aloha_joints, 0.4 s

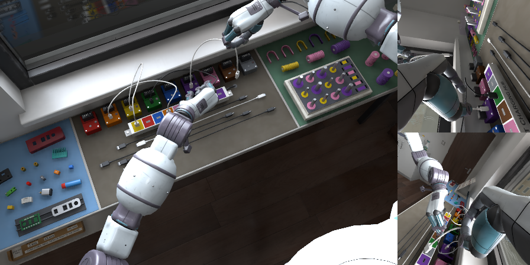R joints 91 48 -90 72 144 -68 -85, 743 -210 286, -1 35 -94, -5 94 35, 0, tips 24 49 134, 28 65 136, 9 56 79. L joints 42 24 -50 101 33 -37 -45, 718 -80 124, 75 -9 -66, -5 98 -19, 15, tips 21 -34 153, 23 -83 155, 8 -55 93. Torso joints 557. Base. Camera 148 151 1299, 34 -14 -93, -39 -92 0
[0.728, 0.427, -0.881, 1.755, 0.571, -0.641, -0.788, 0.12, 0.021, -0.034, 0.153, 0.023, -0.083, 0.155, 0.008, -0.055, 0.093, 1.596, 0.830, -1.577, 1.249, 2.522, -1.183, -1.486, 0.00, 0.024, 0.049, 0.134, 0.028, 0.065, 0.136, 0.009, 0.056, 0.079, 0.557, 0.000, 0.000, 0.000]

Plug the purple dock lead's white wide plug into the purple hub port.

[0.649, 0.436, -0.837, 2.024, 0.442, -0.857, -0.687, 0.12, 0.021, -0.034, 0.153, 0.022, -0.082, 0.155, 0.008, -0.055, 0.093, 1.595, 0.913, -1.597, 1.414, 2.494, -1.020, -1.384, 0.00, 0.025, 0.061, 0.127, 0.030, 0.055, 0.130, 0.009, 0.055, 0.079, 0.557, 0.000, 0.000, 0.000]
